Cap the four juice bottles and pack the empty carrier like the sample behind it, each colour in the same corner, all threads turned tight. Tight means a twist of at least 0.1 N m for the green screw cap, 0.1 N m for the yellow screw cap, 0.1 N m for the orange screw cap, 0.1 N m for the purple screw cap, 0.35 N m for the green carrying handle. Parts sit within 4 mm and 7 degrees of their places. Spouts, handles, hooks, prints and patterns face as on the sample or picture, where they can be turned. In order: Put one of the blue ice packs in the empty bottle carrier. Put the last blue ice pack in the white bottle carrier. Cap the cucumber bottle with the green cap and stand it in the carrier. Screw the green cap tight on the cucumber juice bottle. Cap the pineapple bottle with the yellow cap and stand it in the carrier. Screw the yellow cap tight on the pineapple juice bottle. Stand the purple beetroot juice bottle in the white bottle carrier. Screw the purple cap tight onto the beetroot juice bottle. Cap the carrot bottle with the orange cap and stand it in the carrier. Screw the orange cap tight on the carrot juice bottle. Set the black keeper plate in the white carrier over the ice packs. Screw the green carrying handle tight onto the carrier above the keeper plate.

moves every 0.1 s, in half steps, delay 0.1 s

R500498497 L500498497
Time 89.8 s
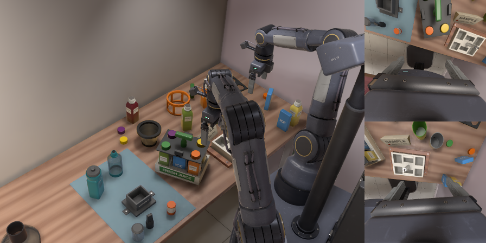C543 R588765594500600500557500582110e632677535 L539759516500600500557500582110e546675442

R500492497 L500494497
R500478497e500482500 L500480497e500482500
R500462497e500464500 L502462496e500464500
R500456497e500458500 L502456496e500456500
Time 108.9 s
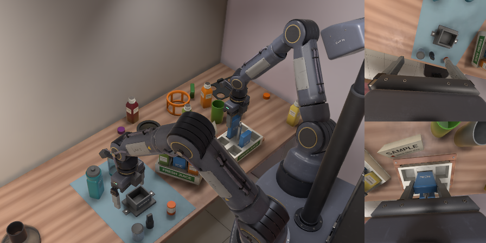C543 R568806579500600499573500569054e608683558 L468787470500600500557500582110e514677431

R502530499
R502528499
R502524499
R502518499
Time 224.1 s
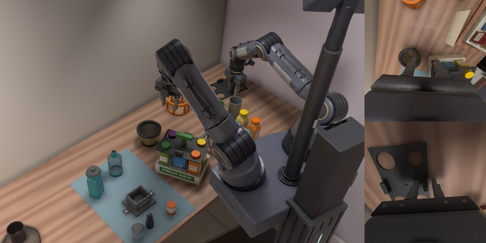C543 R578833664500600500556500417034e596726604 L500787582500600500588500453046e503682518

hold
hold
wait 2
R500492497
R500480497
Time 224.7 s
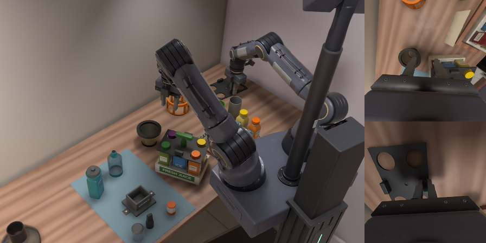C543 R578833664500600500556500417011e596726604 L500787582500600500588500453046e503682518

R502458499
R502432499
R502406496503484500500
R506388485502458499500
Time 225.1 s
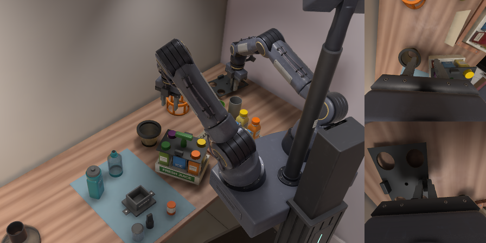C543 R578824664500600500556500417011e596719603 L500787582500600500588500453046e503682518

R512386467500436500500
R520392445500422500500e531398456
R528414420499416498500
R533436401499414498500
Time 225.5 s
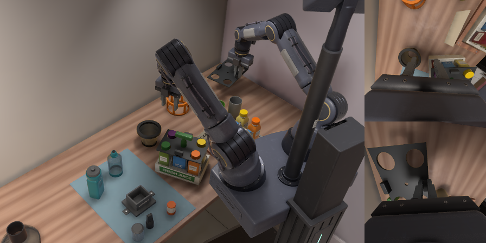C543 R581801657500600501586501449011e602698595 L500787582500600500588500453046e503682518

R538456389499414498500
R540472385499416498500
R538482392499426498500
R533484401498440501500
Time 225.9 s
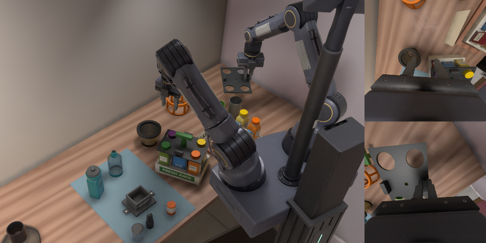C543 R588791634500600501599500510011e614679582 L500787582500600500588500453046e503682518

R528488423498460501500
R519492448500482500500
R510494471
hold
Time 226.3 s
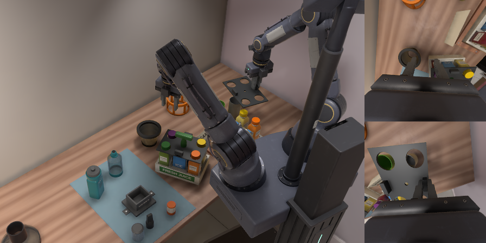C543 R594788618500600501591500541011e623671574 L500787582500600500588500453046e503683518

R502498499
hold
hold
B500500503
B498500514
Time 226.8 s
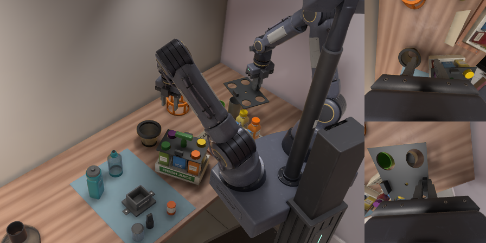C543 R594788616500600501591500541011e624670573 L500787582500600500588500453046e503683518

B496499528
B495499542
B494499554
B493498564
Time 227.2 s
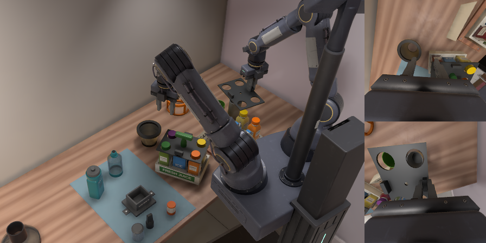C543 R586788614500600501588500548011e619670574 L495787573500600500591500460046e503682509

B492498570
B492498572
B492498569
B492498566
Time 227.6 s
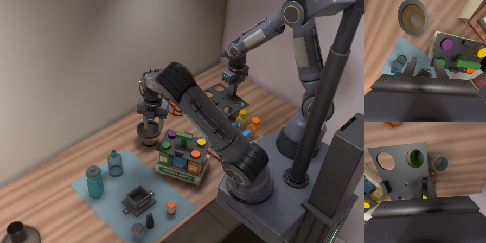C543 R564788606500600501576500565011e605670573 L484787546500600500598500479046e505682486

B493499558
B495499548
B496499535
B498500520
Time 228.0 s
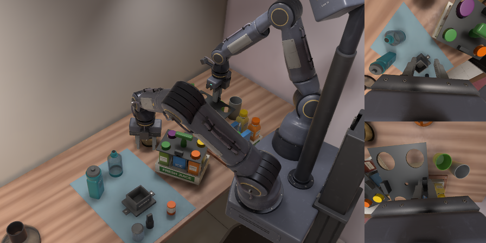C543 R548788594500600501563500577011e593670569 L479787521500600501600500497046e510683466

hold
hold
hold
hold
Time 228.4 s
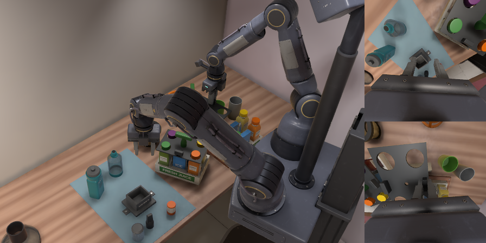C543 R544788592500600501561500579011e591670569 L478787517500600501600500501046e512683462

hold
hold
R508500491500488500500
R513502481500472500500
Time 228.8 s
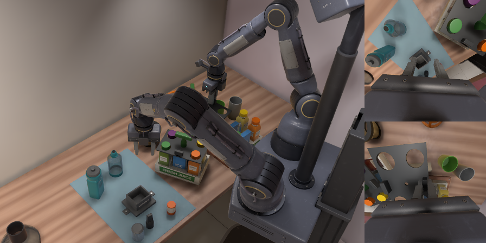C543 R545788592500600501560500580011e591670569 L478787517500600500600500500046e512683462

R519502469500452500500
R525504461500432500500
R529504456500418500500
R529504453500406500500
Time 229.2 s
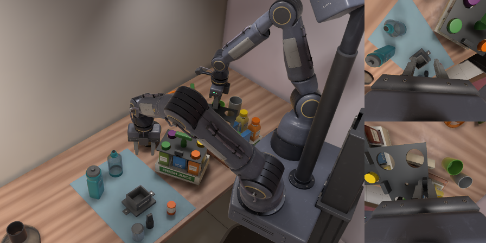C543 R549789585500600501521499598011e594669569 L478787517500600500600500500046e512683462

R529504453500404500500
R530506452499404498500
R529506453499418498500
R527506457500432500500
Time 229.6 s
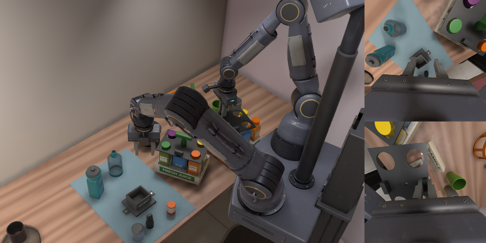C543 R555790575500600501452499588011e600668571 L478787517500600500600500500046e512683462

R520502468500460500500
R515500477
R510500487500498500500
R506500492
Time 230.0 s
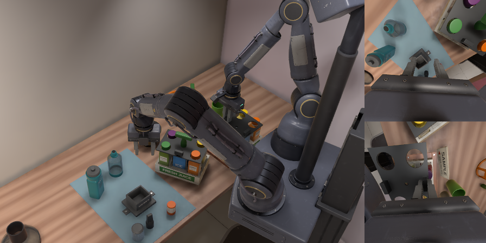C543 R559791568500600501432499573011e601667571 L478787517500600500600500500046e512683462

hold
hold
hold
R509500514
R514502533
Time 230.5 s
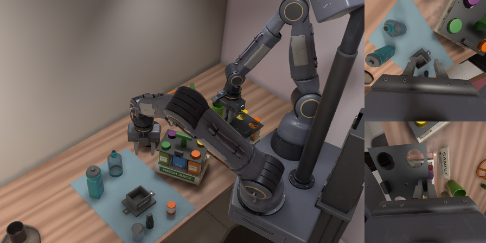C543 R559791568500600501432499573011e602667571 L478787517500600500600500500046e512683462

R521502550
R523502556
R521504548
R514506530
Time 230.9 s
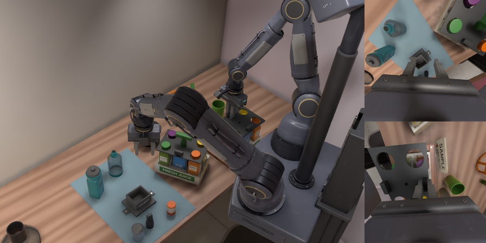C543 R563792577499600501432499573011e605667575 L478787517500600500600500500046e512683462

R507508515
R503510503
R502512499
R503512497
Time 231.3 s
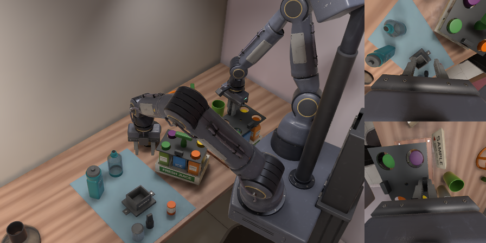C543 R564794582500600501432499573011e605668577 L478787517500600500600500500046e512683462

R502512499
R502512499
R502512499
R502514499
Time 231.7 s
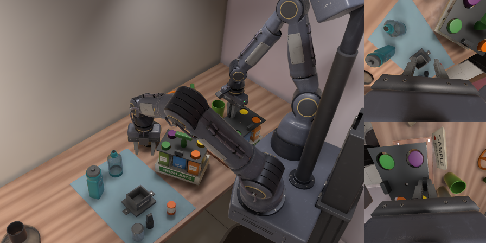C543 R564797582500600501432499573011e602670578 L478787517500600500600500500046e512683462

R502514499
R502514499
R502510499
R502506499
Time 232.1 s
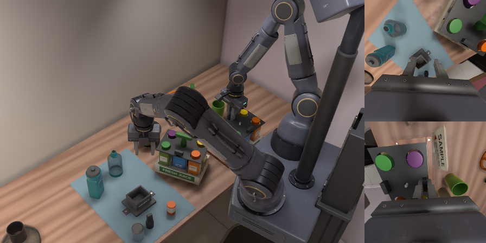C543 R564801582500600501432499573011e598671578 L478787517500600500600500500046e512683462

R502504499
hold
hold
R502498499500500500500
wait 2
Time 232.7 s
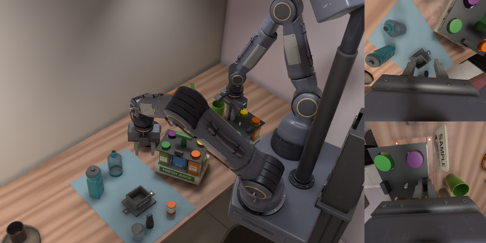C543 R564801582500600500431500573011e598672579 L478787517500600500600500500046e512683462

hold
R502502499500500500535
hold
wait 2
R502500499
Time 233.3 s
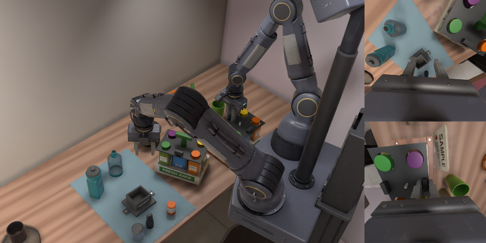C543 R564802582500600500431500573025e597672579 L478787517500600500600500500046e512683462

R502496499
R502488499
R500476503
R491458518
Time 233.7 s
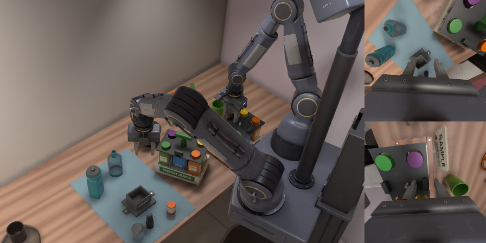C543 R564800582500600500431500573046e598671579 L478787517500600500600500500046e512683462

R482446538500496500500
R466460569500486500500
R452484593500478500500
R445496607500472500500
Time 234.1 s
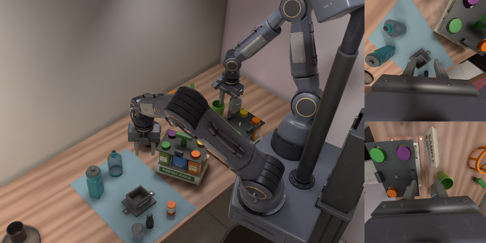C543 R558791593500600500427500568046e605670580 L479787517500600500600500500046e512683462

R445498607500468500500
R447498603501466502500
R445498607501464502500
R445498607501464502500
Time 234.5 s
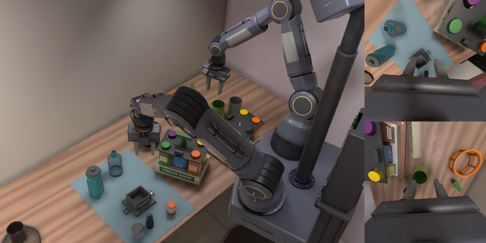C543 R546791617500600500412500548046e600678591 L478787517500600500600500500046e512683462

R446500604501464502500
R446508604501464502500
R446520604501466502500
R452544593501468502500
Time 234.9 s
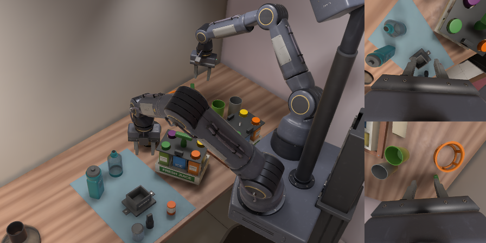C543 R534792640500600500403500523046e593692602 L479787517500600500600500500046e512682462

R460566577503470500500
R474576550503476500500
R485572525501482502500
R495552509501490502500
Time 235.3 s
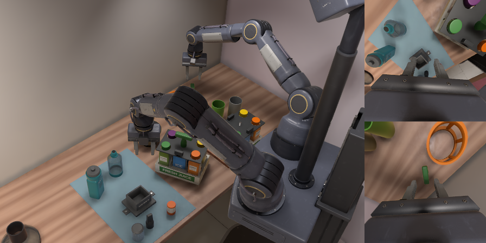C543 R527807655500600499400501503046e583713610 L478787517500600500600500500046e512682462

R498530501
R500514500
R502506499
hold
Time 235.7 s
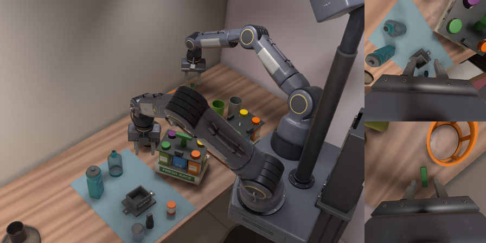C543 R526813656500600500400500500046e582720611 L479787517500600500600500500046e512682462

hold
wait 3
R500496497
hold
R500498497
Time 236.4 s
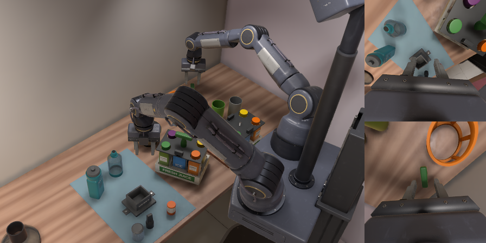C543 R526813656500600500400500500046e582720611 L478787517500600500600500500046e512682462

R500498497
hold
R502500499
R503512497
R505524496500502500500
R506534498
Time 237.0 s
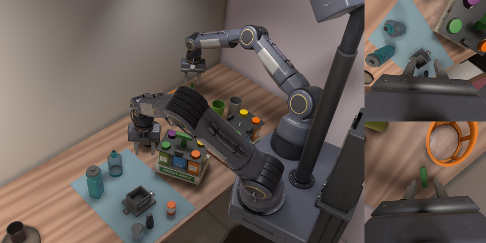C543 R526814655500600500400500500046e581721611 L479787517500600500600500500046e512682462

R506536498500502500500
R503532497
R500524497
R500518497
